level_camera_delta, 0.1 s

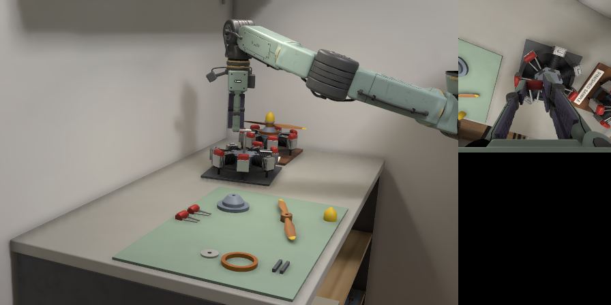R 34 286 1510, 2 100 -1, 0 1 100, 29. Base. Camera 442, 1 24 97, 100 -5 0

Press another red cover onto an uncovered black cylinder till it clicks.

R462502542500521501488 B500500500
